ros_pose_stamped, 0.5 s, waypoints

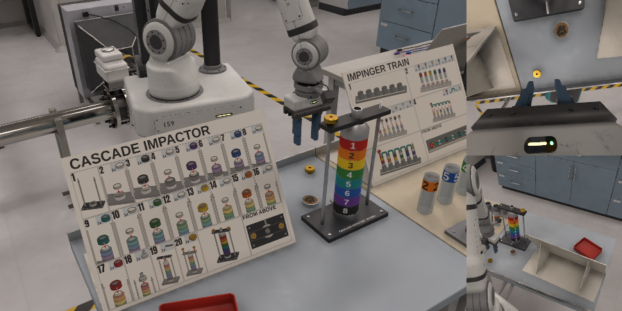R 358 277 120, 1 0 -100, 17 -99 0, 42. Base. Camera 1305 -193 683, -83 24 -51, 30 95 -3
pose: {position: {x: 0.3578, y: 0.2774, z: 0.1196}, orientation: {x: -0.996, y: -0.085, z: -0.004, w: 0.001}}
gripper: {position: 0.0424}
base: {forward: 0.0000, left: 0.0000, turn_left: 0.000}

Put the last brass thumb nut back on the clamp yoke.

pose: {position: {x: 0.3443, y: 0.3005, z: 0.0352}, orientation: {x: -0.994, y: -0.110, z: -0.004, w: 0.003}}
